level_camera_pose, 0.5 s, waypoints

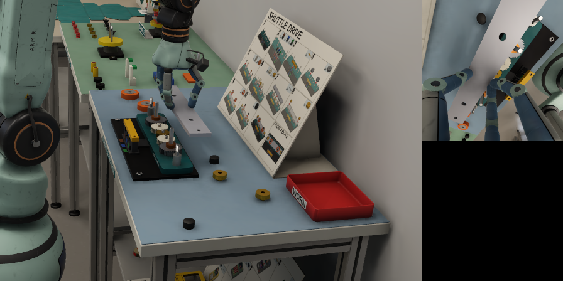R -51 527 1393, -1 100 0, -96 -1 -29, 23, tips 0 -48 147, 5 0 146, -5 0 146. Base. Camera 639, 3 40 91, 100 -8 0
R487632598499600500404499471023t500500500i500500500m500500500 B500500500

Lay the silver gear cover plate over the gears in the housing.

R482632597501600501404501471043t500531492i465482465m535482464
